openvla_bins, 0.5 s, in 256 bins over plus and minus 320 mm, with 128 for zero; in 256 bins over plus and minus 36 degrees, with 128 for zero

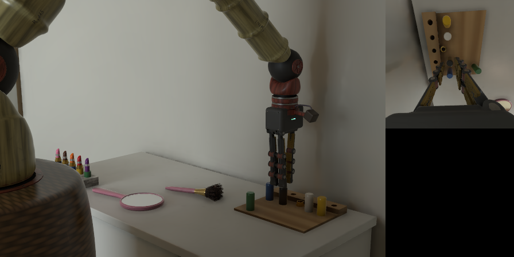R 227 120 1348, 2 98 21, -73 16 -67, 28. Base. Camera 477, -1 -98 -21

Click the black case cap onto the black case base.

128 138 130 128 128 128 55 128 128 128
